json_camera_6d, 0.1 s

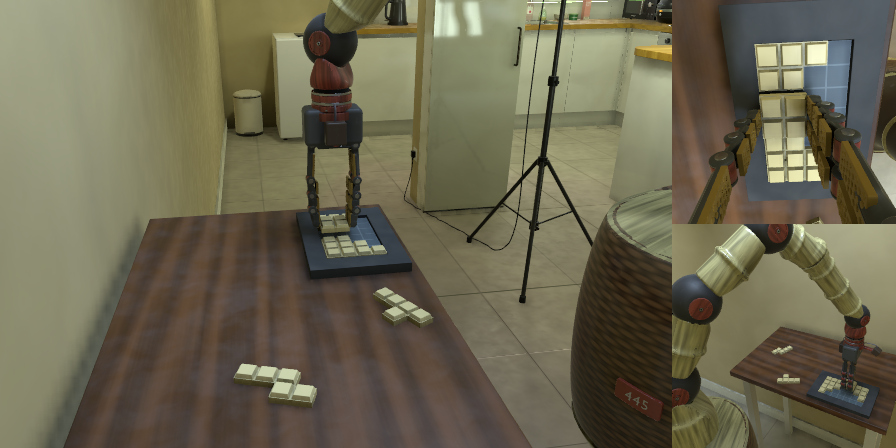R -4 -19 975, 1 92 38, 99 -7 13, 46. Camera 414, -1 -92 -39
{"arm": {"position": [-0.004, -0.019, 0.975], "rotation": [-0.150, -0.377, 0.914, 0.989, -0.070, 0.133], "gripper": 0.046}}

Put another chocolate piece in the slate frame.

{"arm": {"position": [-0.004, -0.019, 0.975], "rotation": [-0.150, -0.376, 0.915, 0.989, -0.071, 0.133], "gripper": 0.038}}
